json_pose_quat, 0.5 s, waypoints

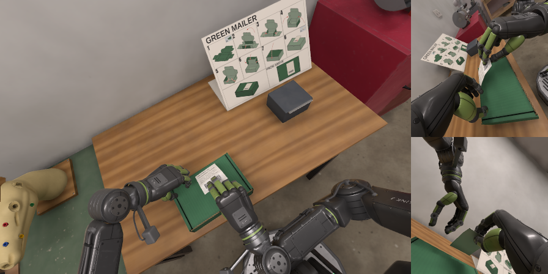R 444 50 173, 88 -7 -47, 46 -4 88, 0, tips 15 41 124, 23 52 125, 6 53 125, -10 43 56, -22 42 51. L 504 136 143, 0 -5 -100, -17 98 -5, 30, tips 15 -24 124, 21 -69 125, 4 -69 125, -13 -70 122, -27 -72 109. Base. Camera 291 74 729, 46 -15 -88, -58 -80 -17
{"right": {"position": [0.444, 0.050, 0.173], "rotation": [0.380, 0.630, 0.580, 0.349], "gripper": 0.000, "thumb": [0.015, 0.041, 0.124], "index": [0.023, 0.052, 0.125], "middle": [0.006, 0.053, 0.125], "ring": [-0.010, 0.043, 0.056], "little": [-0.022, 0.042, 0.051]}, "left": {"position": [0.504, 0.136, 0.143], "rotation": [0.002, 0.083, -0.996, 0.024], "gripper": 0.030, "thumb": [0.015, -0.024, 0.124], "index": [0.021, -0.069, 0.125], "middle": [0.004, -0.069, 0.125], "ring": [-0.013, -0.070, 0.122], "little": [-0.027, -0.072, 0.109]}, "base": [0.000, 0.000, 0.000]}

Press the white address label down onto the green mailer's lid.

{"right": {"position": [0.445, 0.051, 0.146], "rotation": [0.374, 0.643, 0.571, 0.348], "thumb": [0.016, 0.050, 0.121], "index": [0.022, 0.047, 0.123], "middle": [0.006, 0.048, 0.123], "little": [-0.021, 0.042, 0.051]}, "left": {"position": [0.505, 0.130, 0.141], "thumb": [0.015, -0.025, 0.125], "middle": [0.004, -0.070, 0.125]}}
